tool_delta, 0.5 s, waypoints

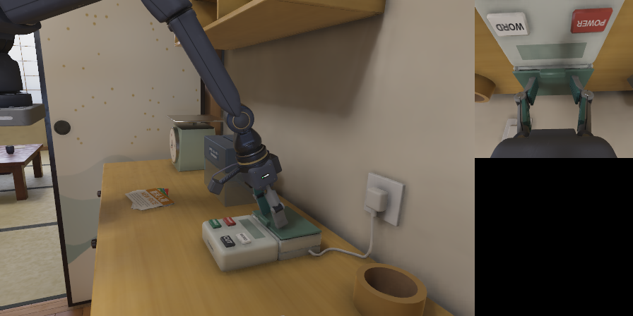R 83 276 613, 35 93 14, -37 0 93, 58. Camera 1047, 1 24 97, 100 -3 0

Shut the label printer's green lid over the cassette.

R519498424500511500538
